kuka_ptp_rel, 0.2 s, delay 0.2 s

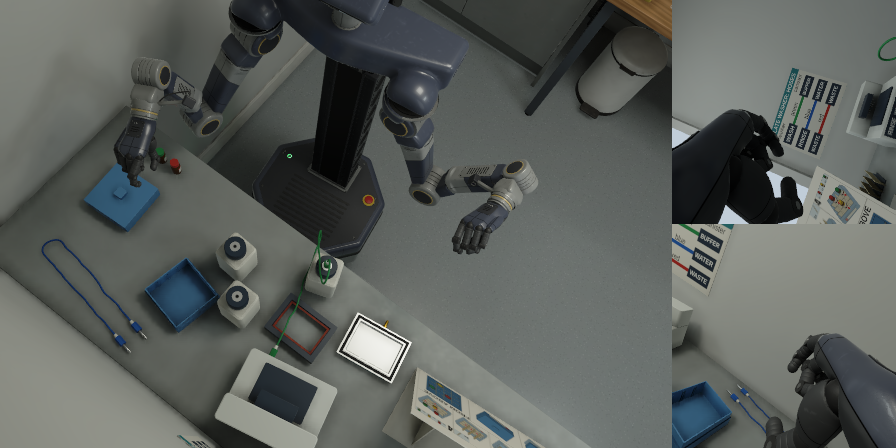R joints 23 43 0 115 38 -96 -3, 530 -230 333, 43 28 -86, 87 14 48, 36, tips 15 12 112, 15 82 113, 6 43 74, -10 40 66, -21 39 59. L joints 87 31 4 109 95 -99 -74, 309 498 332, 82 22 -52, -55 55 -63, 14, tips 17 -26 107, 18 -67 108, 6 -43 74, -10 -40 66, -21 -39 60. Torso joints 580. Base. Camera 875 326 1652, -34 -9 -94, -49 87 10

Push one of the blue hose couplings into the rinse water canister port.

R: PTP_REL {A1 0.06, A2 -0.01, A3 0.06, A4 0.11, A5 0.09, A6 -0.09, A7 0.00}
L: PTP_REL {A1 0.08, A2 0.00, A3 0.06, A4 0.07, A5 0.11, A6 -0.07, A7 0.06}
L: GRIP(14.0)
SET_base({forward 14.0, left -0.1, turn_left 4.80})
